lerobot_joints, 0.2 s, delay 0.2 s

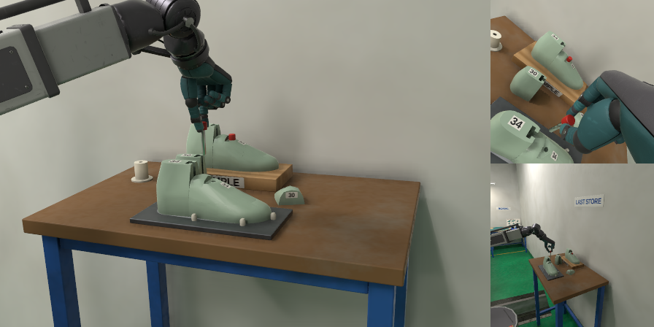R joints 53 106 95 22 -74 -36, 496 -463 181, 2 -1 -100, 95 -30 2, 0, tips 15 37 122, 16 63 122, 7 33 73, -8 29 67, -17 31 59. Torso joints 620. Base. Camera -461 -603 360, 96 6 -26, 6 -100 -3
{"j1.pos": 53.1, "j2.pos": 106.0, "j3.pos": 95.3, "j4.pos": 22.1, "j5.pos": -74.4, "j6.pos": -35.8, "grip.pos": 0, "thumb_x.pos": 15.1, "thumb_y.pos": 36.7, "thumb_z.pos": 121.9, "index_x.pos": 15.9, "index_y.pos": 62.8, "index_z.pos": 122.3, "middle_x.pos": 7.3, "middle_y.pos": 32.9, "middle_z.pos": 73.3, "ring_x.pos": -7.9, "ring_y.pos": 28.5, "ring_z.pos": 67.3, "little_x.pos": -16.5, "little_y.pos": 30.8, "little_z.pos": 59.1, "t1.pos": 620.3, "forward.pos": 0.0, "left.pos": 0.0, "turn_left.pos": 0.0}

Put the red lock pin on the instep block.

{"j1.pos": 56.1, "j2.pos": 103.3, "j3.pos": 89.8, "j4.pos": 24.0, "j5.pos": -73.1, "j6.pos": -39.8, "grip.pos": 0, "thumb_x.pos": 16.0, "thumb_y.pos": 44.4, "thumb_z.pos": 119.7, "index_x.pos": 16.5, "index_y.pos": 57.0, "index_z.pos": 121.5, "middle_x.pos": 7.3, "middle_y.pos": 33.0, "middle_z.pos": 73.3, "ring_x.pos": -8.1, "ring_y.pos": 28.5, "ring_z.pos": 65.4, "little_x.pos": -15.7, "little_y.pos": 30.4, "little_z.pos": 60.8, "t1.pos": 620.3, "forward.pos": -0.1, "left.pos": 0.1, "turn_left.pos": 0.0}
